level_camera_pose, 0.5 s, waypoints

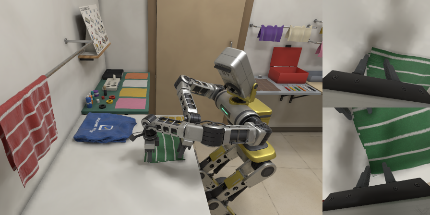R 108 712 824, -24 97 -1, -3 0 100, 34. L -43 722 807, 0 100 2, -3 -2 100, 44. Base. Camera 1526, 1 48 88, 100 -2 0
R527678456476597499497500600034 L489681452500600502497498600044 B500500500

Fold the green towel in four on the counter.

R527682457476597499497500600034 L489683452500600502497498600044
